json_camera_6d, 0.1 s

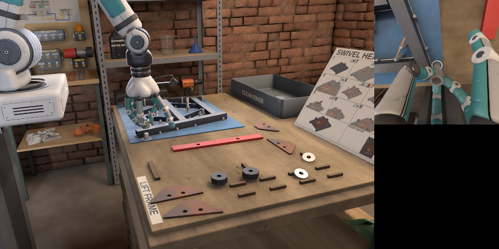R -133 -10 1005, 4 93 37, -67 30 -68, 19, tips 0 -17 145, 90 -29 145, 11 15 145, -10 15 146, -89 -29 145. Base. Camera 394, -4 -94 -33
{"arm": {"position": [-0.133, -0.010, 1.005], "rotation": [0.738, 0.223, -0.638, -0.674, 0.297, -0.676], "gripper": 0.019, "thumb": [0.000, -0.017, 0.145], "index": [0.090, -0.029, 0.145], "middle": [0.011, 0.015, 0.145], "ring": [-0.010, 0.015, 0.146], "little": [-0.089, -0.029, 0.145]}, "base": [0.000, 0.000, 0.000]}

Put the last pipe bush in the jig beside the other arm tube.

{"arm": {"position": [-0.133, 0.000, 1.009], "rotation": [0.738, 0.240, -0.631, -0.674, 0.299, -0.675], "gripper": 0.004, "thumb": [0.000, 0.009, 0.127], "index": [0.090, -0.029, 0.145], "middle": [-0.004, -0.006, 0.130], "ring": [0.004, -0.007, 0.130], "little": [-0.089, -0.029, 0.145]}, "base": [0.000, 0.000, 0.000]}
